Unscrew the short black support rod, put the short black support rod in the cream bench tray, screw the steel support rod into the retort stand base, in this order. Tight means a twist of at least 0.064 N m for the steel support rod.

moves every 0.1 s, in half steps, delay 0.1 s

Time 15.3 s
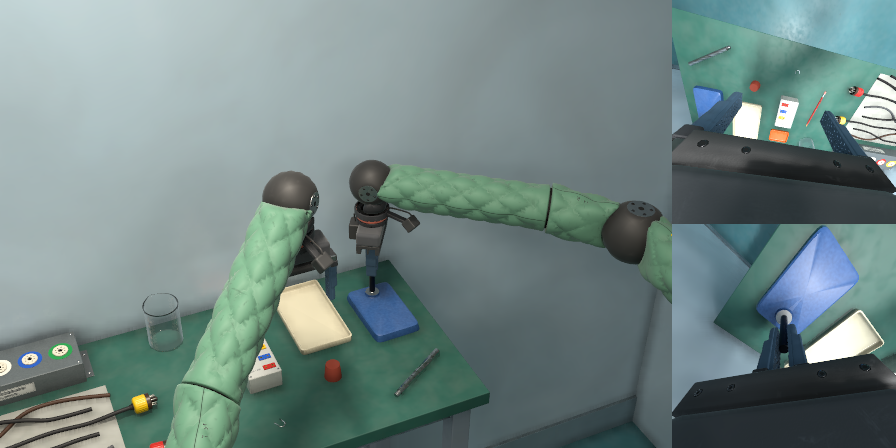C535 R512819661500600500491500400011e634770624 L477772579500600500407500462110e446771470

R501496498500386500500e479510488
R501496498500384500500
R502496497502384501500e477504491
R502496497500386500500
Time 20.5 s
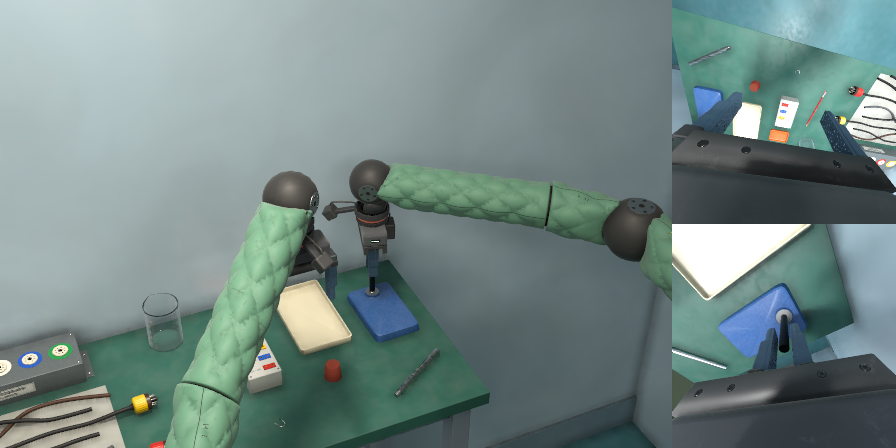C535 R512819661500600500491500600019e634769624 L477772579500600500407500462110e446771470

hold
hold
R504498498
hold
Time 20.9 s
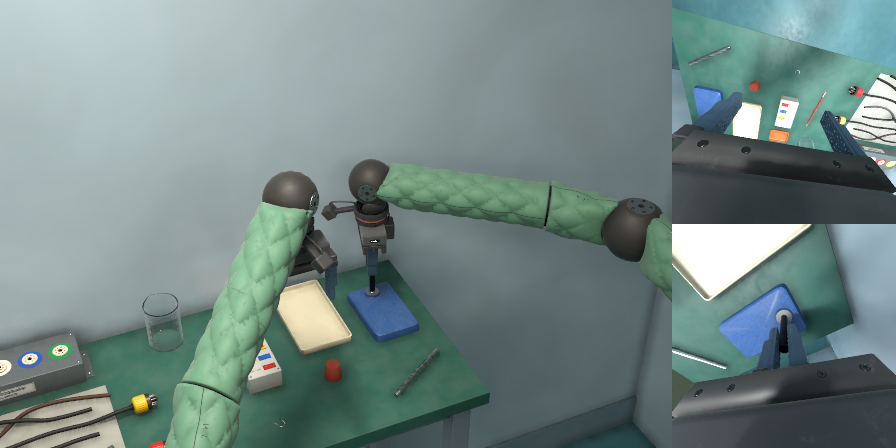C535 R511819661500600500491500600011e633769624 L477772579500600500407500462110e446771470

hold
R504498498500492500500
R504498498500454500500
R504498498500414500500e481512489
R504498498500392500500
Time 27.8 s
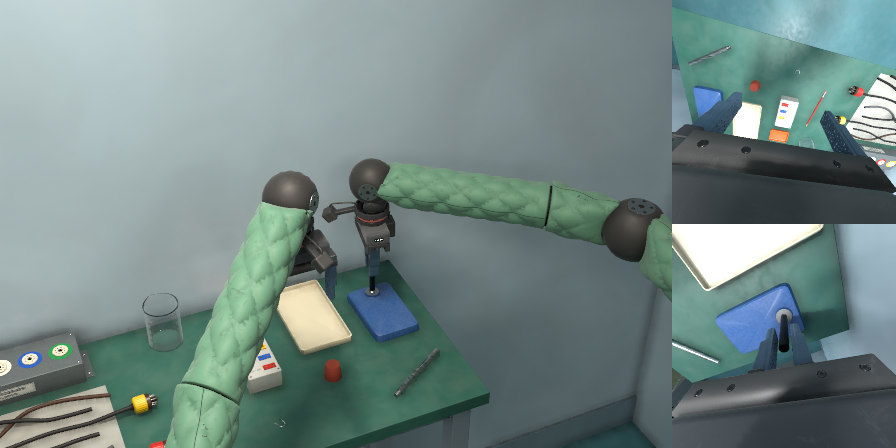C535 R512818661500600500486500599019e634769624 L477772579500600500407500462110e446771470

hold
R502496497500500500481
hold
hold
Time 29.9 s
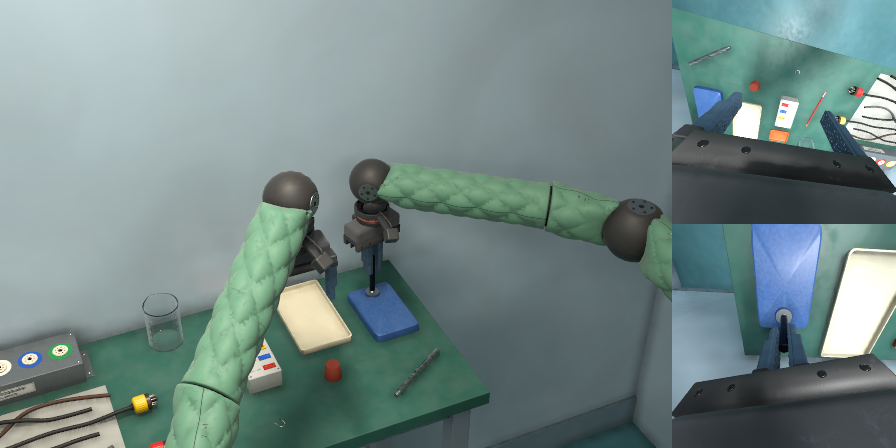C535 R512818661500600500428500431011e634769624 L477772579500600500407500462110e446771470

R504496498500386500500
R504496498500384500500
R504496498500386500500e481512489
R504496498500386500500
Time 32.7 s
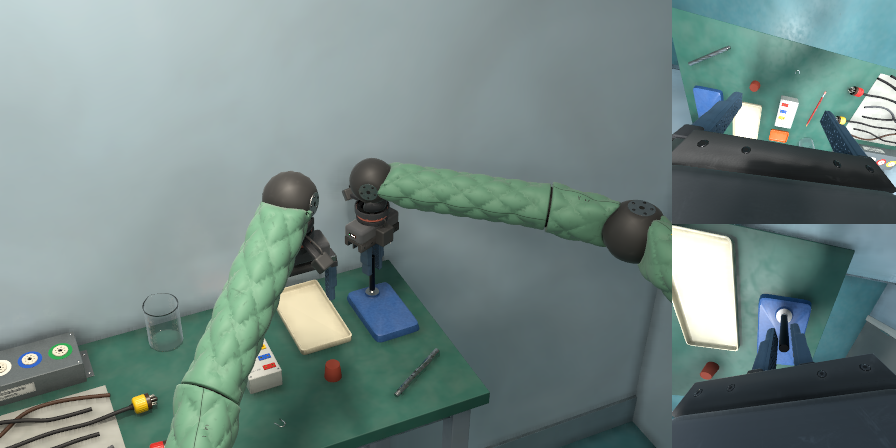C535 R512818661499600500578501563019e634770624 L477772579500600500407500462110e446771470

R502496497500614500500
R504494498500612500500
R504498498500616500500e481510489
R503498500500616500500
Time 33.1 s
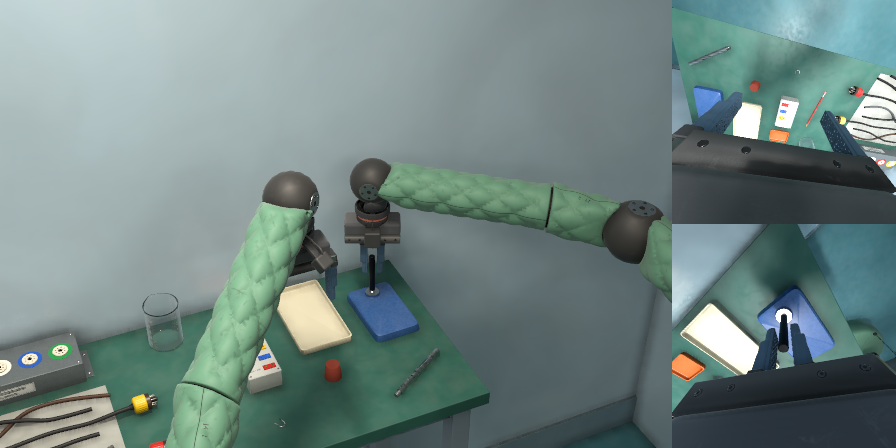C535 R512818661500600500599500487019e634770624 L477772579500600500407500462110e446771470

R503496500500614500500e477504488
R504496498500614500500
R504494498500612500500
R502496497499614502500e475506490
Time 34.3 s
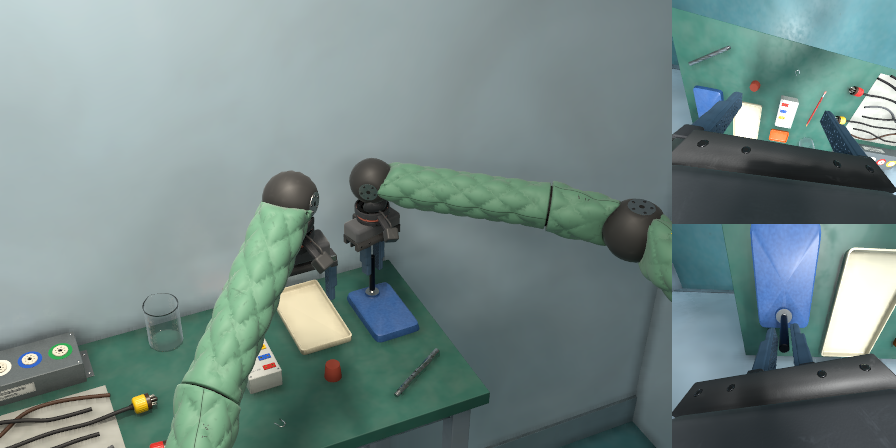C535 R512818661500600500415500447019e634769624 L477772579500600500407500462110e446771470

R504498498500614500500e475508490
R503498500500614500500
R501496498500614500500e478504487
R502498497499612502500
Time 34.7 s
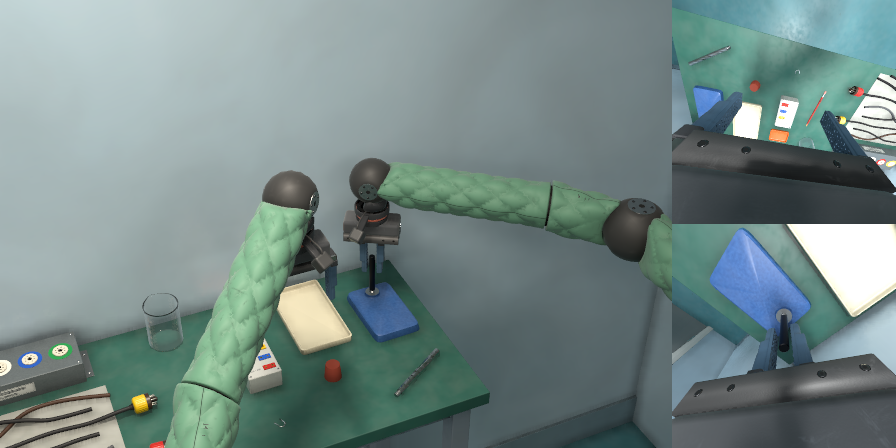C535 R512818661500600500403500526019e634769624 L477772579500600500407500462110e446771470

R503494500500612500500
R503496500500614500500e481506489
R502496497500614500500
R504496498500606500500
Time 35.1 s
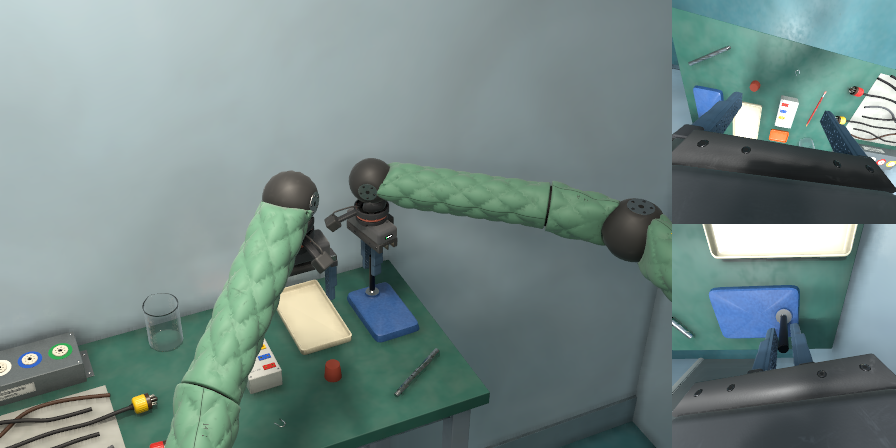C535 R511818661500600500452500588019e634769624 L477772579500600500407500462110e446771470

R504500498500570500500e477510488
hold
hold
R504496498500500500481
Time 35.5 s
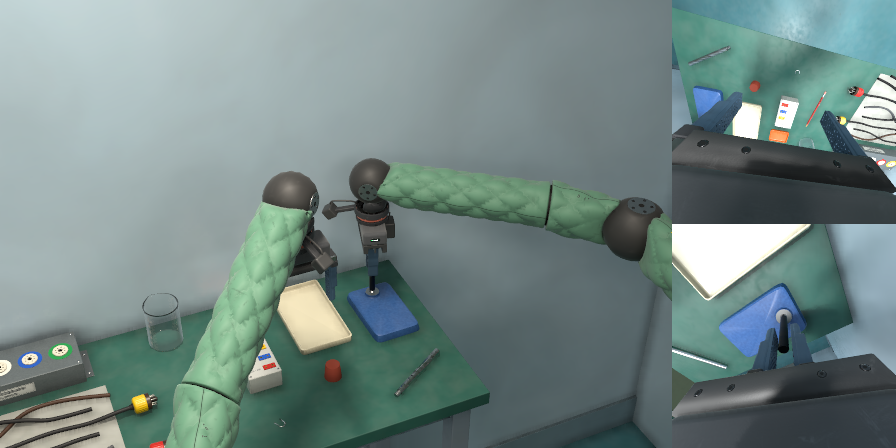C535 R512818661500600500491500600019e634769624 L477772579500600500407500462110e446771470

hold
hold
hold
R504496498500492500500
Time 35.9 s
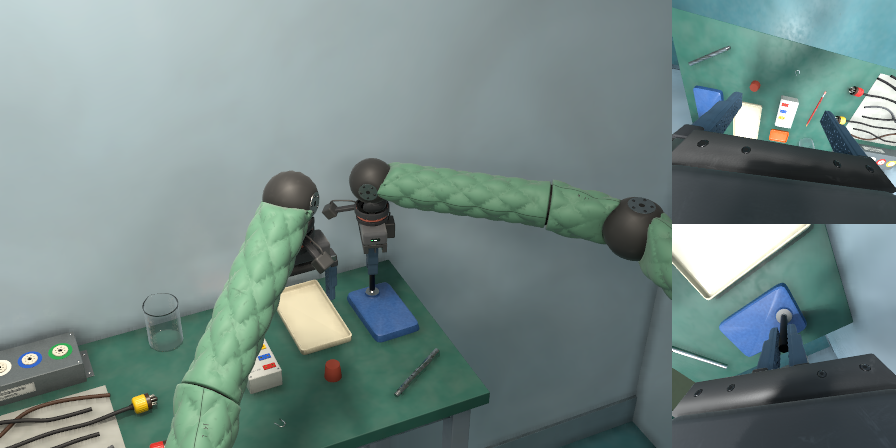C535 R512818661500600500491500600011e634768624 L478772579500600500407500462110e446771470

R504496498500454500500
R504496498500412500500
R504496498500390500500e481510489
R503496500500388500500
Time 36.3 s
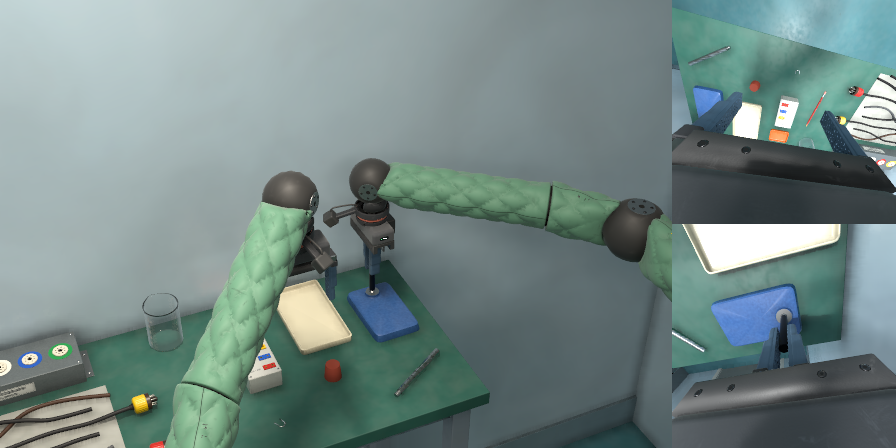C535 R512818661500600500452500588011e634769624 L477772579500600500407500462110e446771470

R503496500500386500500e479508488
R504496498500388500500
R504496498500388500500e481508489
R504496498500388500500
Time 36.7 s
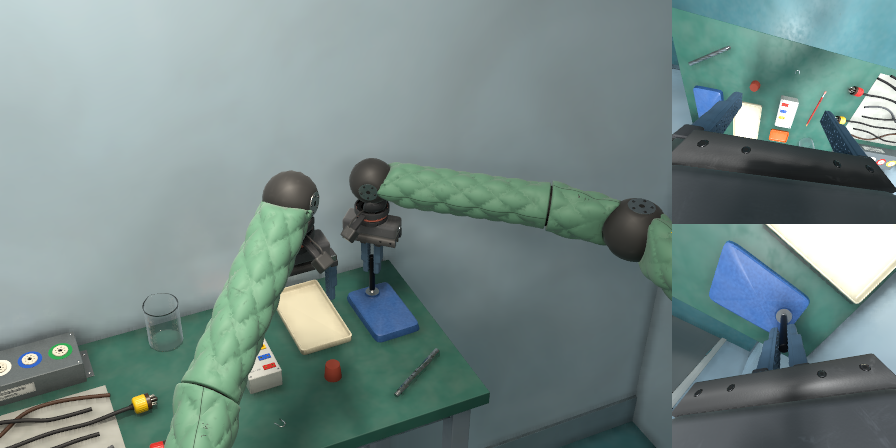C535 R512818661500600500403500525011e634769624 L477772579500600500407500462110e446770470

R504496498500386500500
R504496498500384500500e477510488
R504496498500386500500
R504496498500388500500e477508488
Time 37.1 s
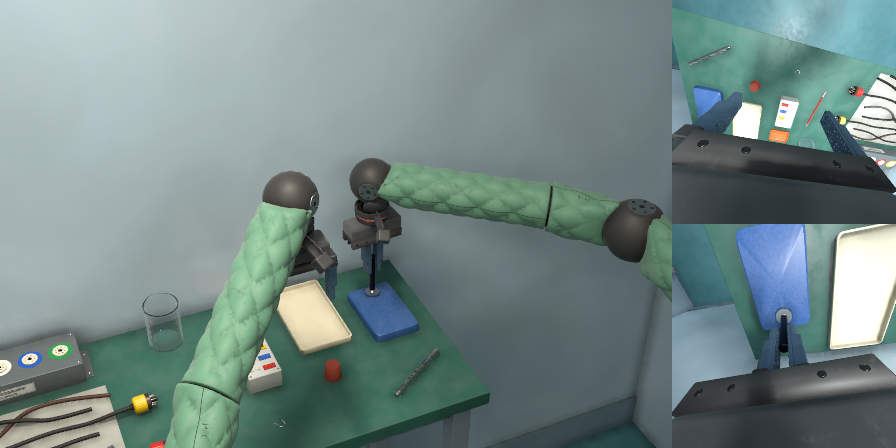C535 R512818661500600500415500447011e634770624 L477772579500600500407500462110e446770470

R504496498500386500500
R504496498500386500500e474508489
R504496498500386500500
R504496498500388500500e474508489
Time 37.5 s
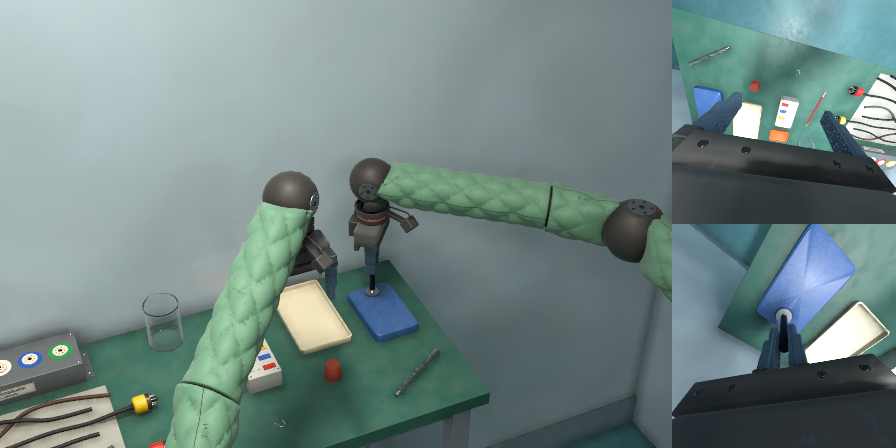C535 R512818661500600500481500402011e634770624 L477772579500600500407500462110e446771470

R504496498500388500500
R504496498500384500500e474508489
R503496500500386500500
R504496498502388501500e477506491
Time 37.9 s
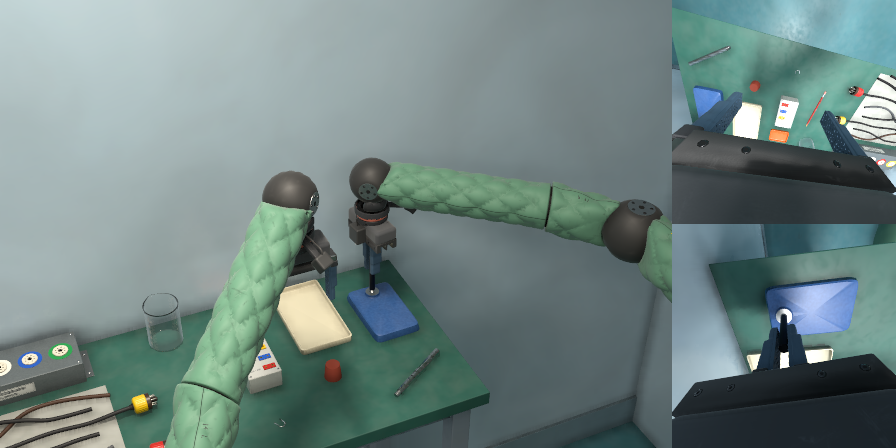C535 R512818661500600500558500419011e634770624 L477772579500600500407500462110e446771470

R504496498502388501500
R503496500500388500500
R501496498500386500500e475510487
R502496497502386501500
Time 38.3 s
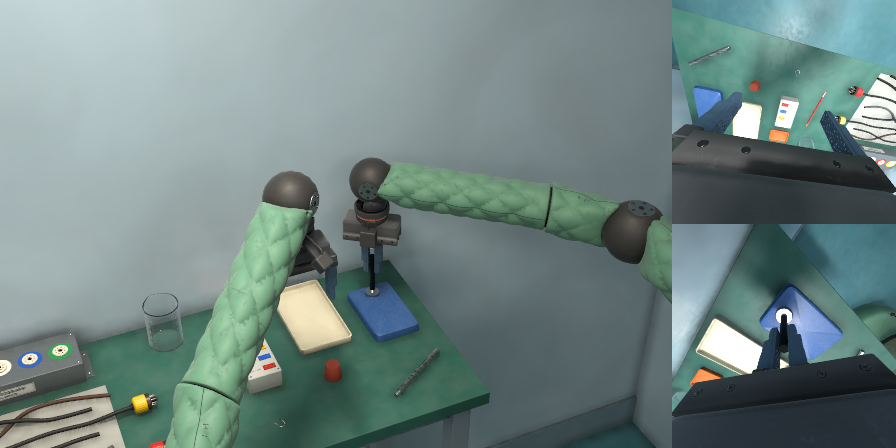C535 R512818661500600500599500486011e634770624 L477772579500600500407500462110e446771470

R502496497500388500500e477506488
R504496498500386500500
R502496497500384500500e477506488
R501496498500394500500
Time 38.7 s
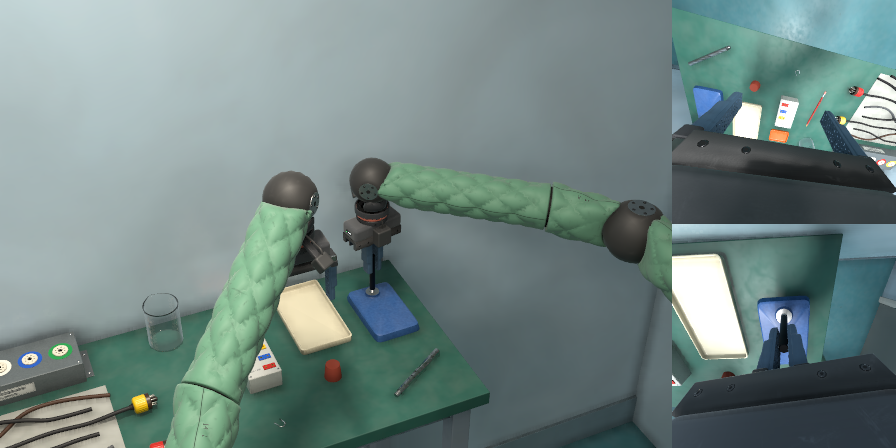C535 R512818661500600500578500563011e634770624 L477772579500600500407500462110e446771470

R502496497500432500500
R502496497499472502500
hold
R502496497500500500500
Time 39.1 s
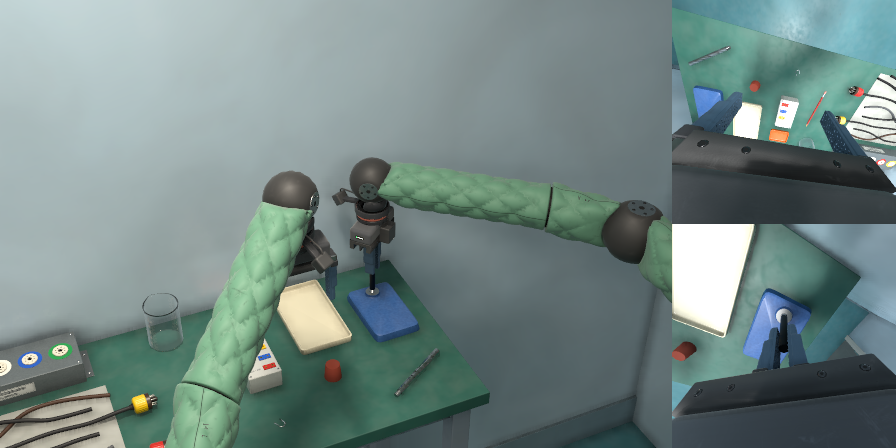C535 R512818661500600500547500588011e634770624 L477772579500600500407500462110e446771470

R502496497500500500510
R502496497499500502508
hold
hold
R503498500500508500500
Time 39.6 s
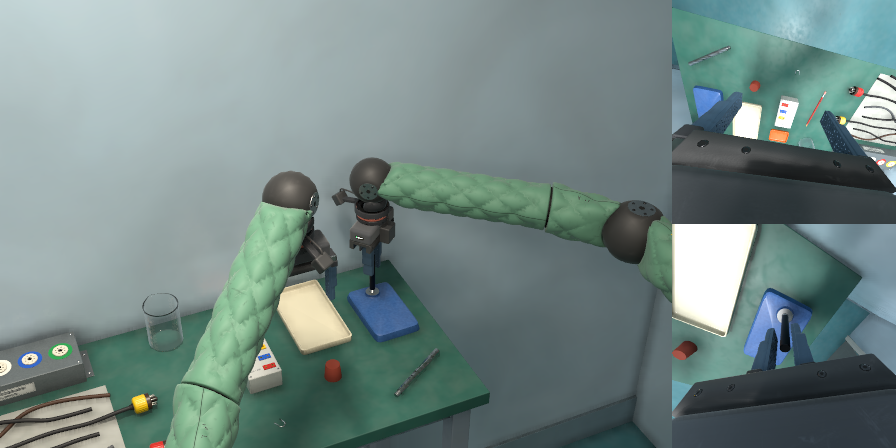C535 R512818661499600499547501588019e634770624 L477772579500600500407500462110e446771470

R503498500500546500500
R503496500500586500500e477506488
R504496498500608500500
R504494498500614500500e475502490
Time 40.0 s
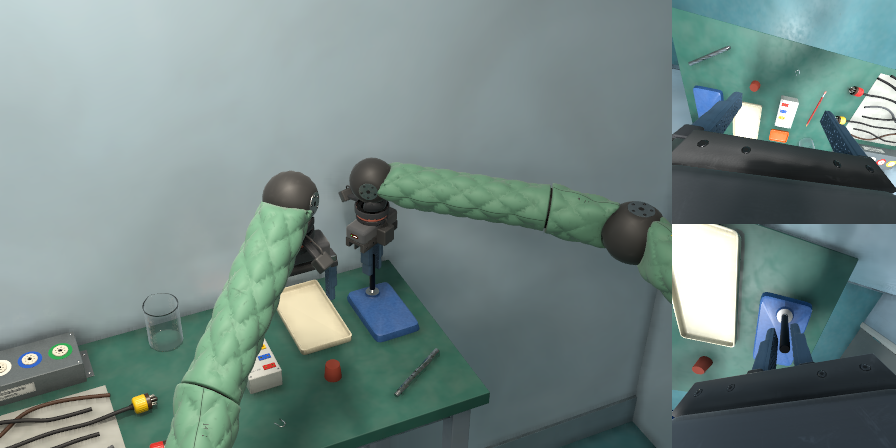C535 R512818661500600499571501570019e634771624 L477772579500600500407500462110e446771470

R504496498500614500500
R503496500500612500500
R503500500500614500500e477508488
R503498500500614500500
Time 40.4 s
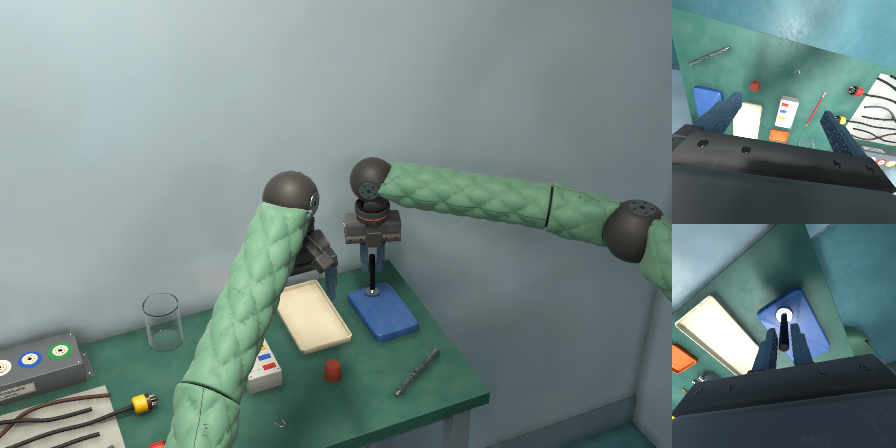C535 R512818661500600500600500497019e634770624 L478772579500600500407500462110e446771470

R504494498500612500500
R504496498500612500500e477508488
R504496498500614500500
R501496498500614500500e475502487
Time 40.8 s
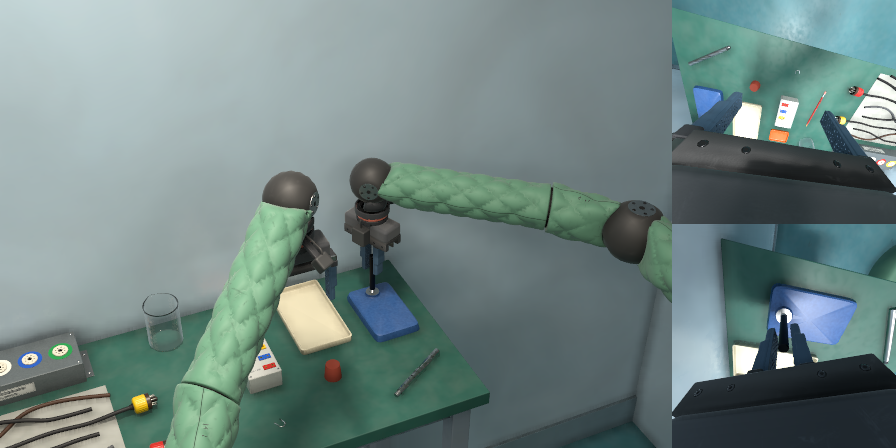C535 R512818661500600500566500425019e634770624 L477772579500600500407500462110e446771470

R501498498499614502500
R503496500499614502500
R506498499500614500500e478510489
R504496498500614500500
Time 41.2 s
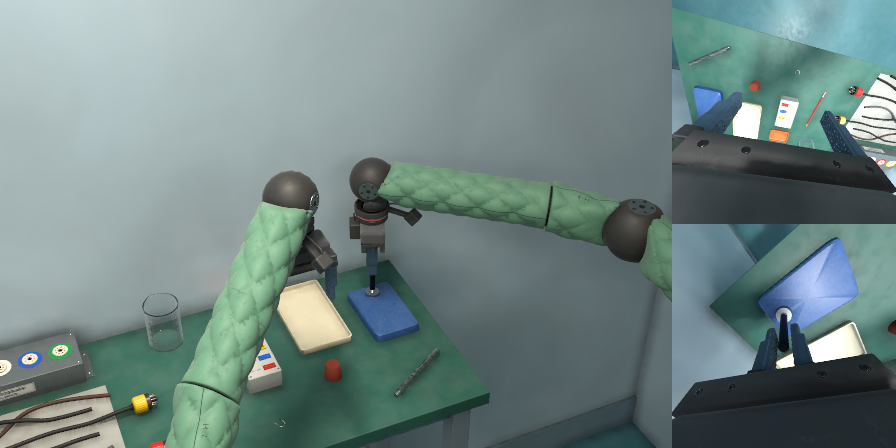C535 R512818661499600500491500400019e634770624 L477772579500600500407500462110e446771470

R502496497500614500500e477504488
R502498497499614502500
R503496500499616502500e475504490
R504496498499616502500
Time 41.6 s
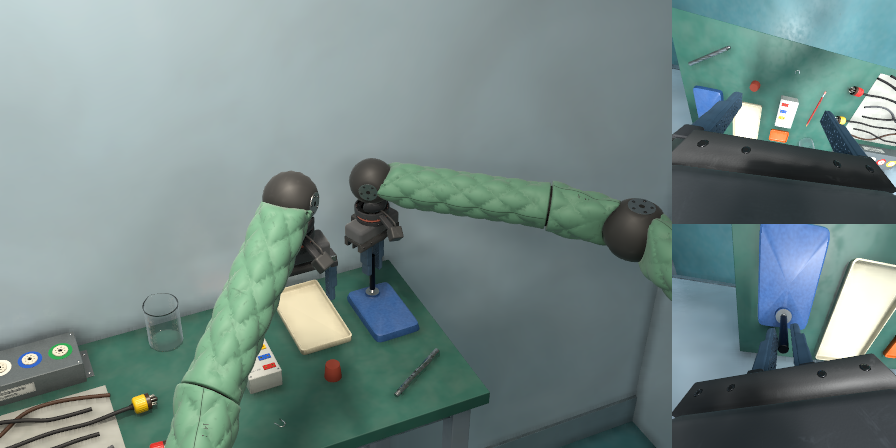C535 R512818661500600500422500438019e634769624 L477772579500600500407500462110e446771470

R504494498500614500500
R504496498500614500500e478512489
R503498500500614500500
R503498500499614502500e475504490
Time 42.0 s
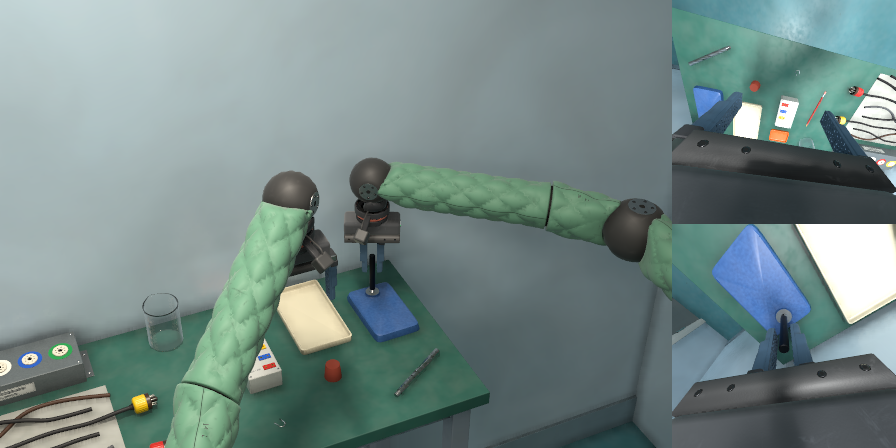C535 R512818661500600500401500515019e634769624 L477772579500600500407500462110e446771470

R502498497499612502500
R503494500500616500500
R504496498500614500500e478508489
R504496498500606500500
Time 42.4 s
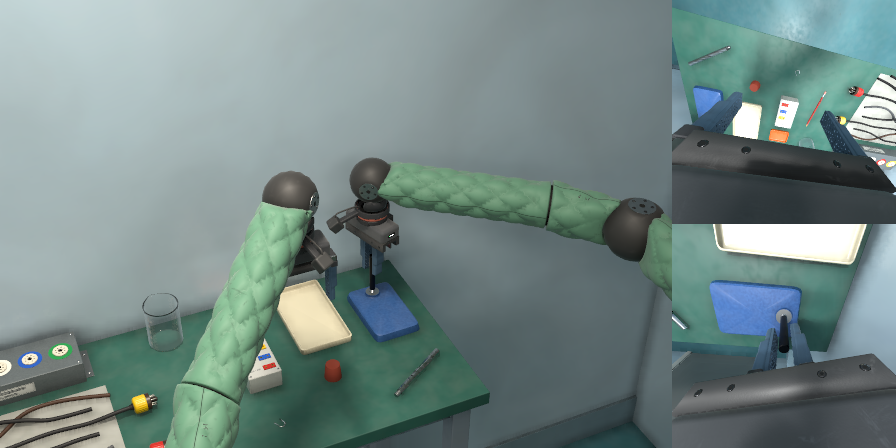C535 R512818661500600500443500582019e634769624 L477772579500600500407500462110e446771470

R504496498500568500500
hold
hold
R501496498500500500481
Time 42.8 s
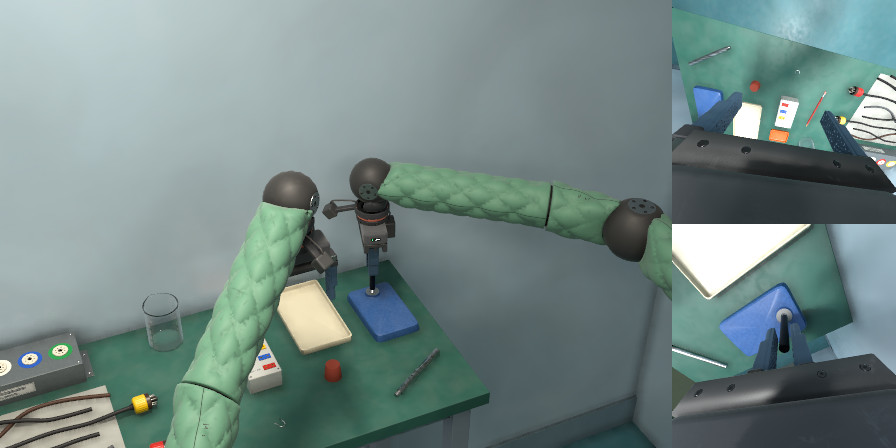C535 R512818661500600500491500600019e634769624 L478772579500600500407500462110e446770470

hold
hold
R504496498
R504496498500492503500
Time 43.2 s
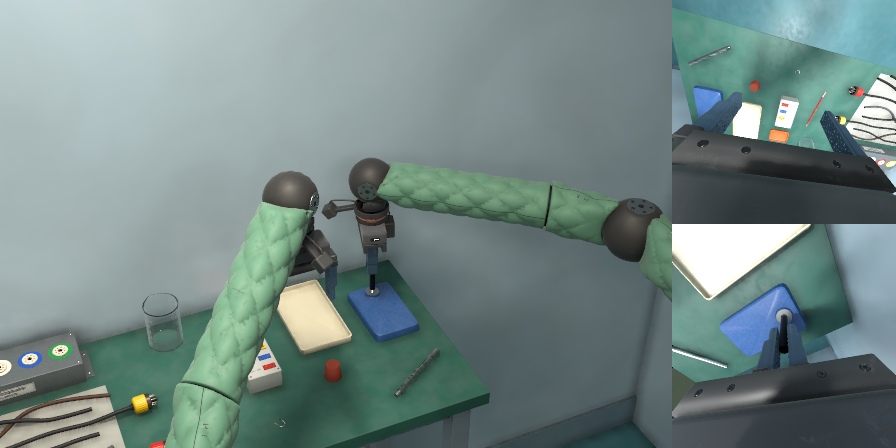C535 R512818661500600500491500600011e634769624 L477772579500600500407500462110e446770470

R504496498502454501500e480504490
R504496498500412500500
R504496498500390500500
R504496498500388500500e481508489
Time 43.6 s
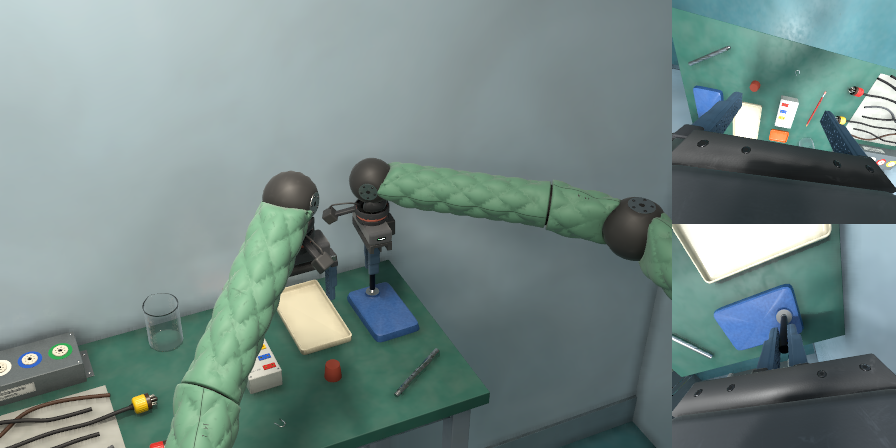C535 R512818661500600500461500592011e634769624 L477772579500600500407500462110e446771470

R504496498500388500500
R504496498500386500500
R503496500500386500500e475508487
R503496500500384500500
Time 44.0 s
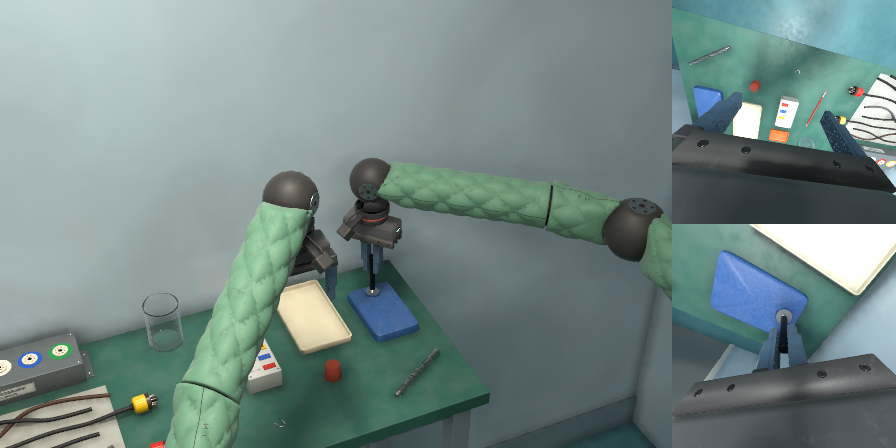C535 R512818661500600500407500536011e634769624 L478772579500600500407500462110e446770470

R503496500502388501500
R503496500502388501500e480512490
R503496500502386501500
R503496500502386501500e475504490
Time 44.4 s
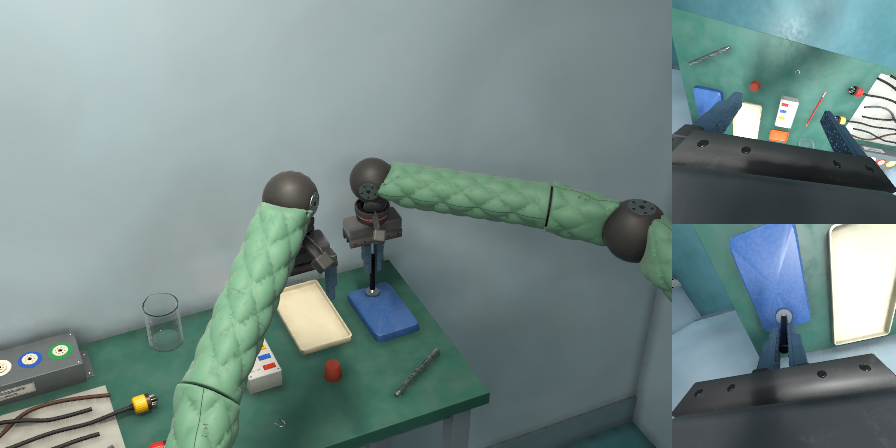C535 R512818661500600500410500456011e634770624 L477772579500600500407500462110e446771470

R501496498502386501500
R501496498502386501500
R501496498502388501500e480512490
R501496498500386503500
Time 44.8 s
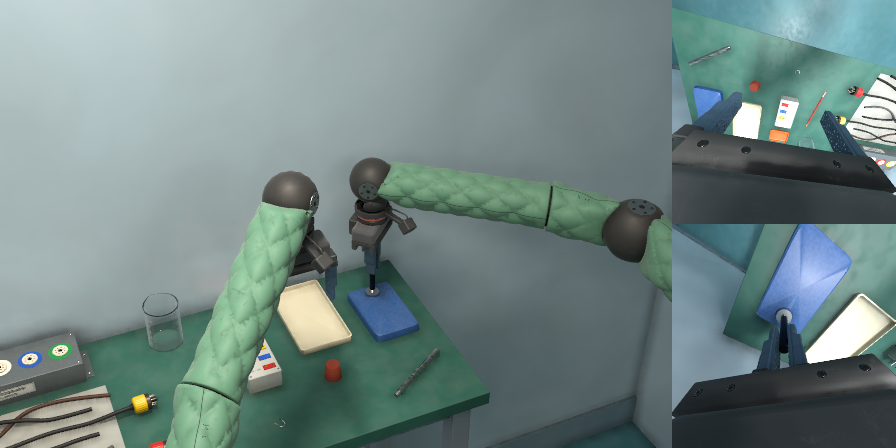C535 R512818661500600500470500405011e634770624 L477772579500600500407500462110e446771470

R501496498500386503500e477504491
R501496498502384501500
R501496498500384500500
R502496497500384500500e478512489
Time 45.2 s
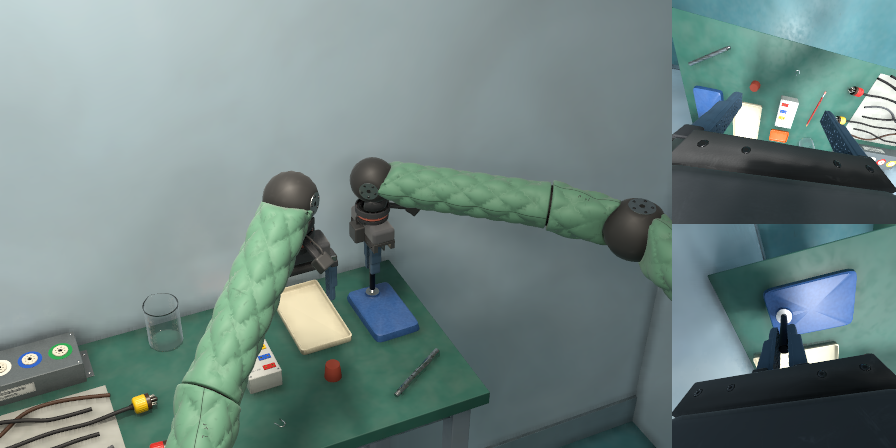C535 R512818661500600500549500413011e634769624 L478772579500600500407500462110e446771470

R502496497502386501500
R502496497500388500500e477506488
R502496497500388500500
R502496497500386500500
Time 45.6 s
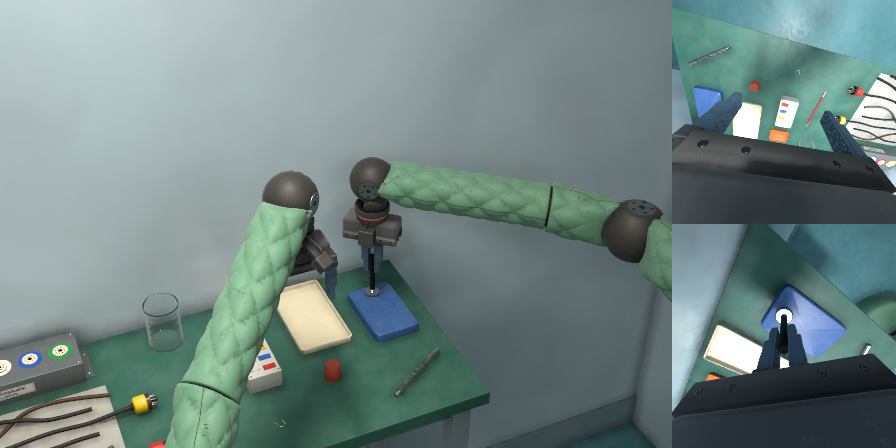C535 R512817661500600500597500476011e634770624 L477772579500600500407500462110e446771470

R502496497500386500500e477508488
R502496497500386500500
R502496497500386500500
R502496497500394500500e479510488
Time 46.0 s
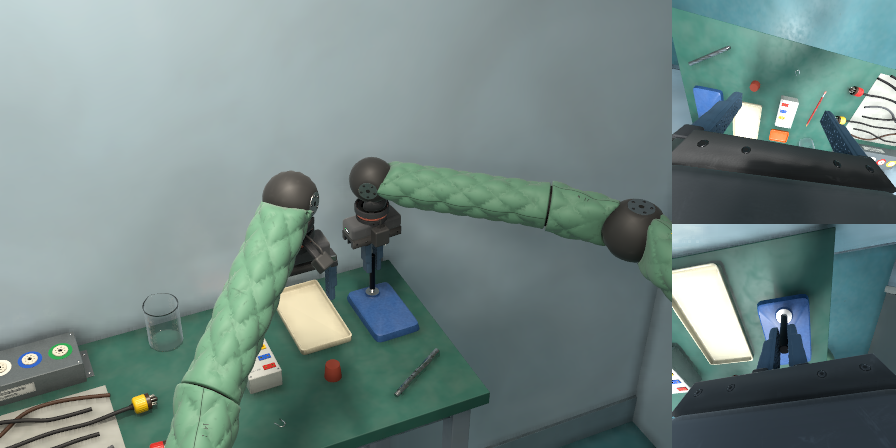C535 R512817661500600500584500554011e634770624 L477772579500600500407500462110e446771470

R502496497499430502500
hold
R504496498
hold
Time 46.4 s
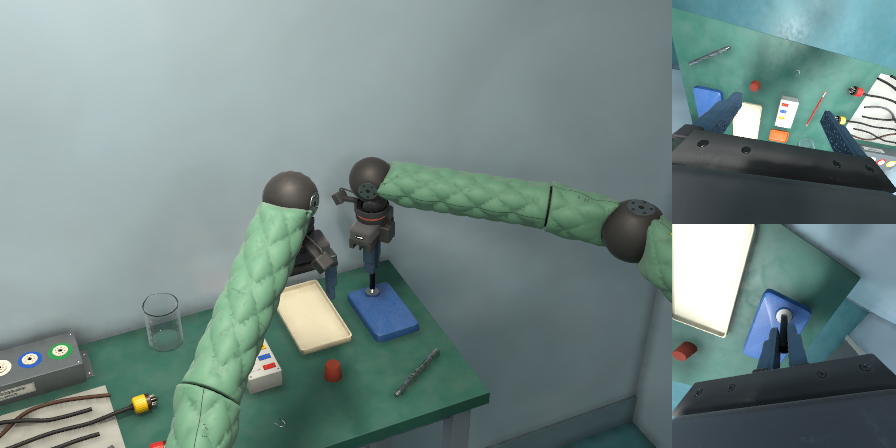C535 R512817661500600500547500588011e634770624 L477772579500600500407500462110e446771470

R504496498500500500510
R504496498500500500508
hold
hold
R504496498500508500500
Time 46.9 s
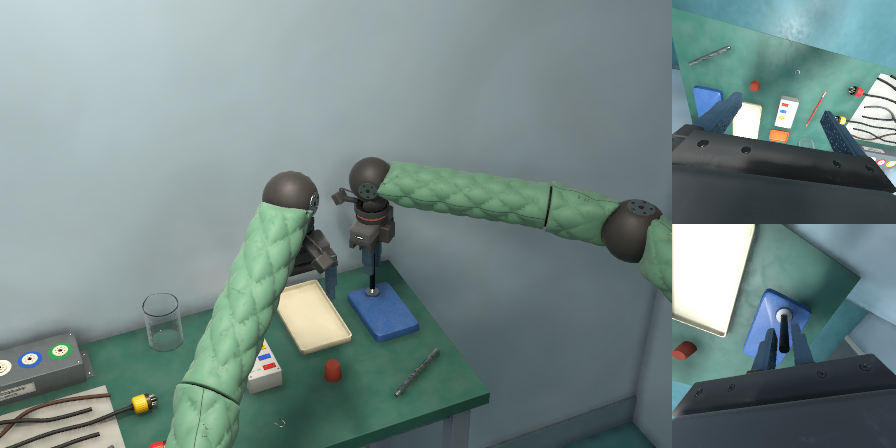C535 R512817661500600500547500588019e634770624 L477772579500600500407500462110e446771470

R502496497500546500500
R501496498500586500500e479508488
R503498500500610500500
R504496498500612500500e481508489
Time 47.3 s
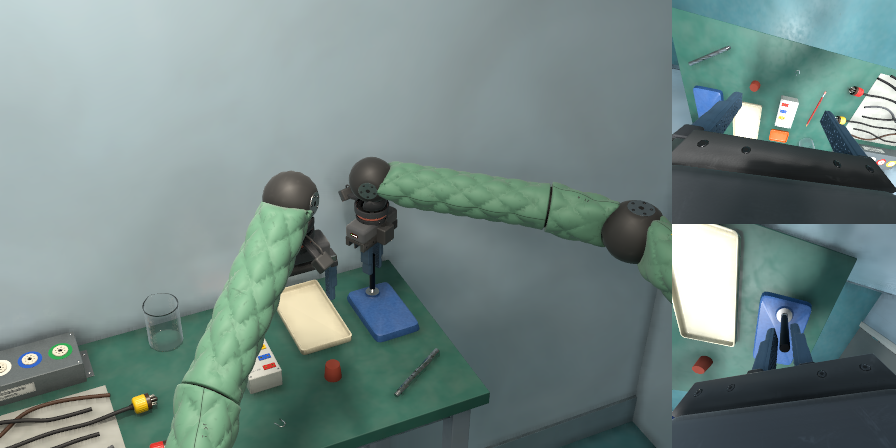C535 R512817661500600500572500570019e634770624 L477772579500600500407500462110e446771470

R504498498500614500500
R503494500500614500500e479502488
R503496500500616500500
R504496498500614500500
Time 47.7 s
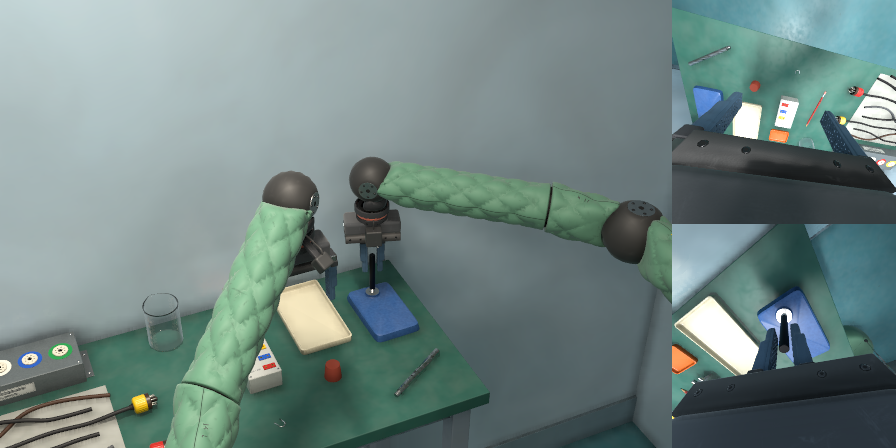C535 R512817661500600500600500496019e634770624 L477772579500600500407500462110e446771470

R502498497500614500500e477508488
R504496498500612500500
R503494500500614500500
R504498498500614500500e478510489
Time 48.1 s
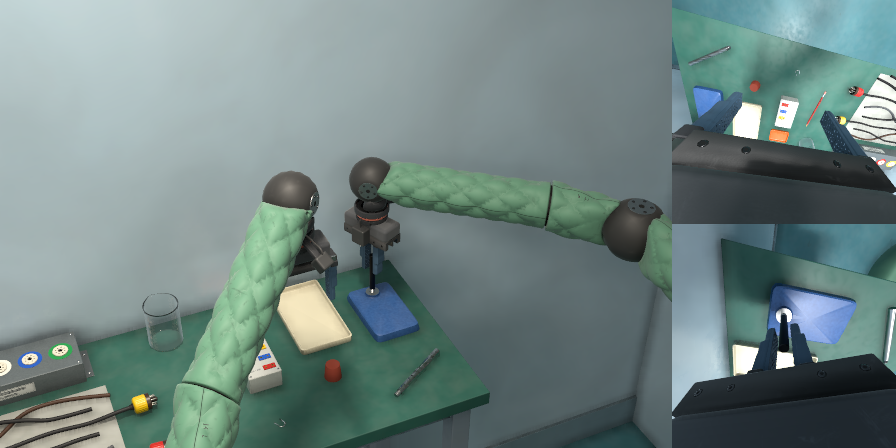C535 R512817661500600500566500425019e634769624 L477772579500600500407500462110e446771470

R504498498500612500500
R504496498500612500500
R503498500500612500500e479510488
R501496498500614500500
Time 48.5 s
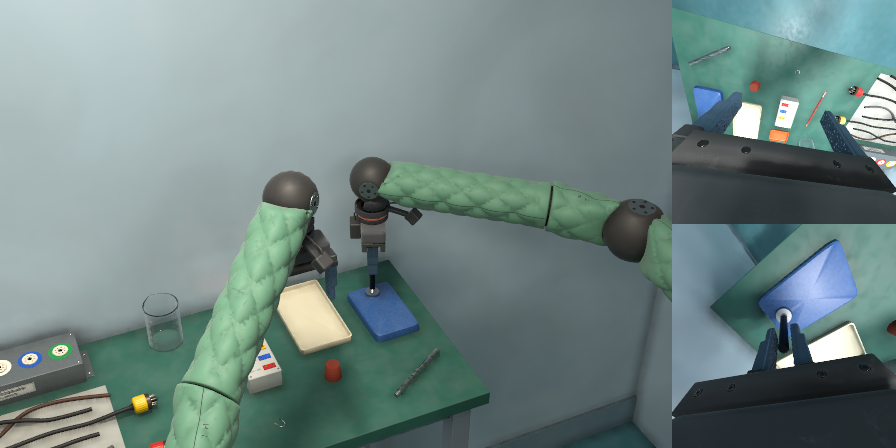C535 R512817661500600500491500400019e634770624 L477772579500600500407500462110e446771470

R501494498500614500500e478502487
R502498497499614502500
R504496498500612500500e481506489
R504496498500614500500
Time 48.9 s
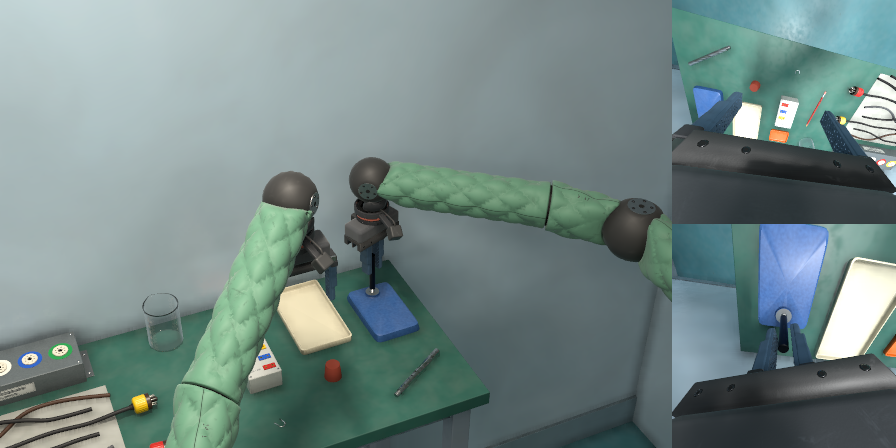C535 R512817661500600500421500439019e634769624 L477772579500600500407500462110e446771470

R504496498500614500500e478506489
R504498498499612502500
R503496500500612500500e479504488
R503496500500614500500
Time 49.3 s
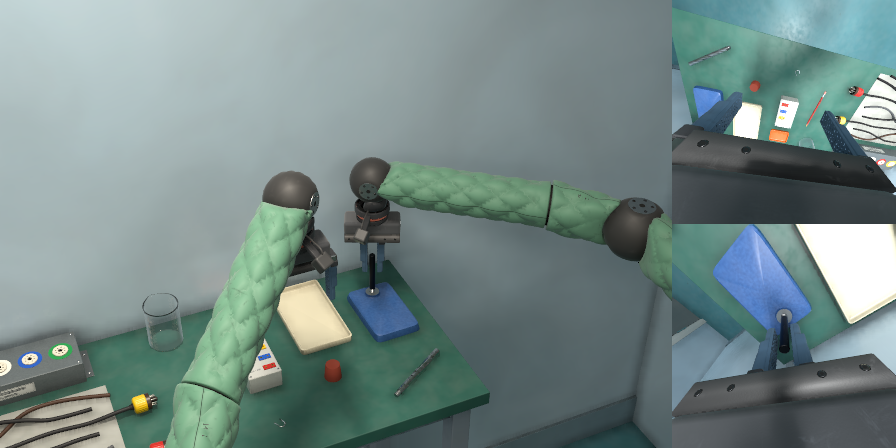C535 R512817661500600500401500515019e634769624 L477772579500600500407500462110e446771470

R502496497500614500500
R504498498500614500500e478510489
R504498498500614500500
R503494500502606501500
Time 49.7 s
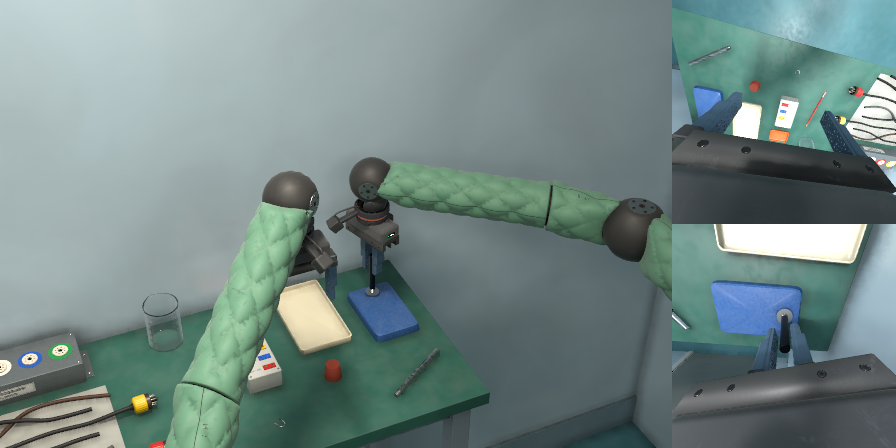C535 R512818661500600500444500583019e634769624 L477772579500600500407500462110e446771470

R504496498500570500500e481510489
R503496500500528500500
hold
R502498497500500500481
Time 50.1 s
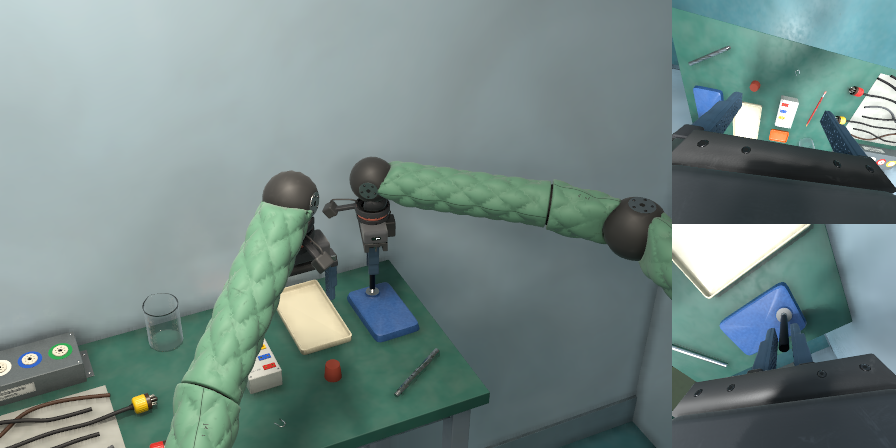C535 R512817661500600500491500600019e634768624 L477772579500600500407500462110e446771470

hold
hold
hold
R504496498500492503500
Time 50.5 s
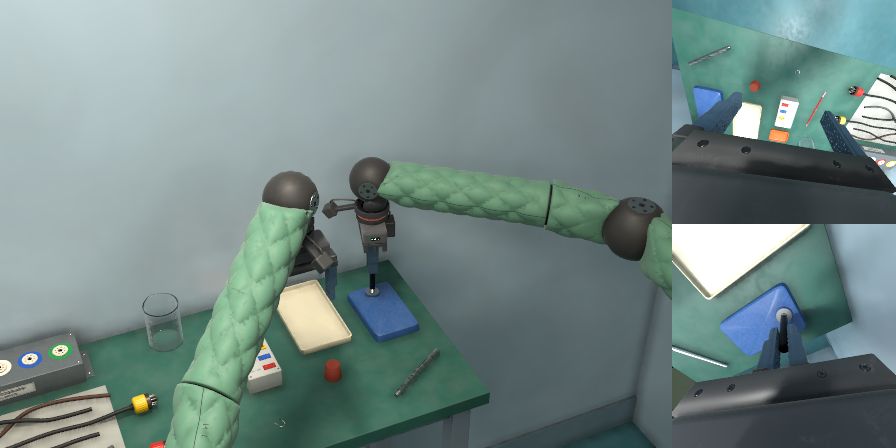C535 R512817661500600500491500600011e634768624 L477772579500600500407500462110e446771470

R504496498500454503500
R504496498500412500500e477506488
R504496498500392500500
R504496498500386500500
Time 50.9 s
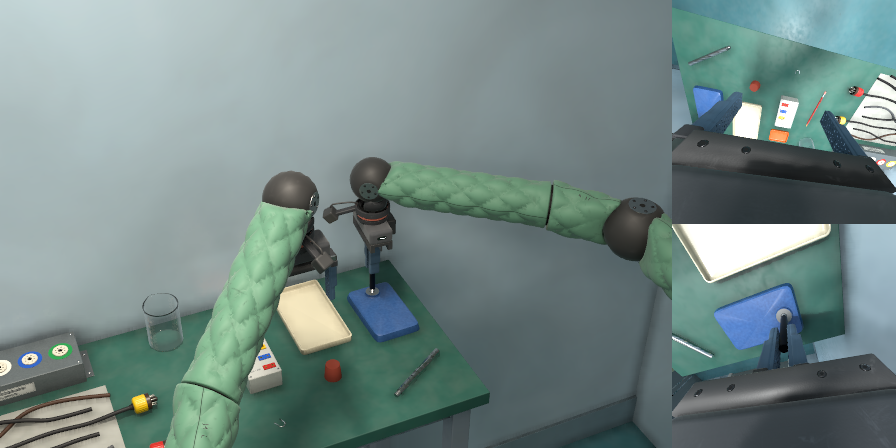C535 R512817661500600500461500592011e634768624 L477772579500600500407500462110e446771470

R504496498500386500500e474510489
R504496498500384500500
R504496498500386500500
R504496498500386500500e481510489
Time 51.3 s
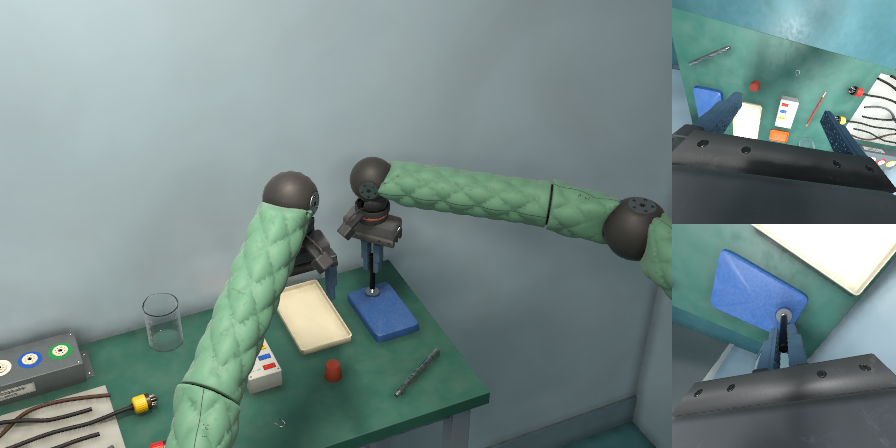C535 R512817661500600500406500535011e634769624 L477772579500600500407500462110e446771470

R504496498502386501500
R504496498502388501500
R504496498502386501500e475508490
R502496497502386501500
